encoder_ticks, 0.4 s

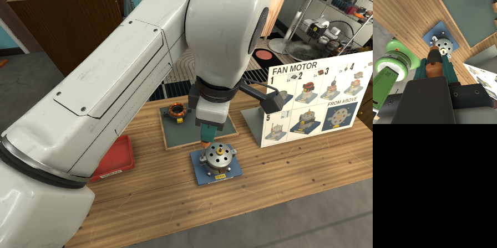R joints -71 81 81 116 -87 -102 -107, 696 89 264, -1 -2 -100, 89 -46 0, 31. Torso joints 488. Base. Head -12 56. Camera 512 181 577, 55 -11 -83, -20 -98 0
1243,2974,2964,3367,1053,886,831,31,488,0,0,2048,1915,2682

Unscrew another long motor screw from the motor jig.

1240,2976,2964,3370,1056,895,345,0,488,0,0,2048,1916,2682
